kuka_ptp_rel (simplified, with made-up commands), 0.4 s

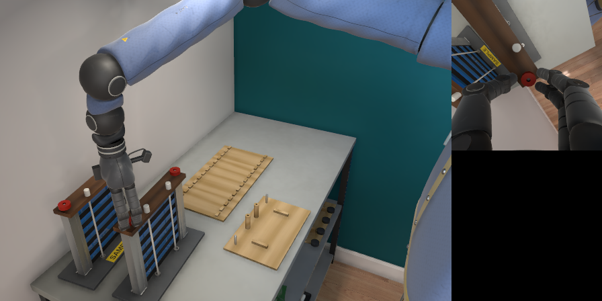R joints 102 7 -112 86 -70 13 23, 791 105 283, -1 0 -100, -83 56 0, 36, tips 0 -30 177, 15 28 179, -15 28 178. Torso joints 866. Base. Camera 217 637 907, 41 -75 -52, -88 -47 -2

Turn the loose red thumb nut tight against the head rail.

PTP_REL {A1 3.79, A2 -1.84, A3 -5.95, A4 0.88, A5 5.98, A6 3.53, A7 -41.24}
GRIP(36.0)
